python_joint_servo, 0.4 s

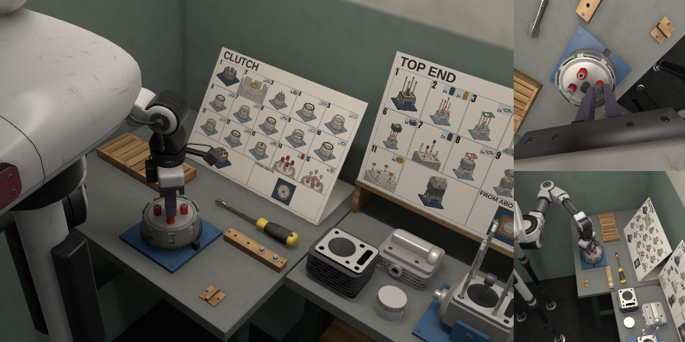R joints -68 93 88 144 -93 -89 -26, 526 -22 909, 0 0 -100, -77 -63 0, 16. Torso joints 640. Base. Camera -182 -522 1643, 74 33 -59, 45 -89 6
arm.servo_j([-1.183, 1.617, 1.541, 2.521, -1.623, -1.552, -0.454])
arm.gripper.move(0.016)
torso.move(0.640)
base.move(0.000, 0.000, 0.000)

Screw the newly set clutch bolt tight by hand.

arm.servo_j([-1.182, 1.639, 1.544, 2.520, -1.634, -1.536, -1.432])
torso.move(0.638)
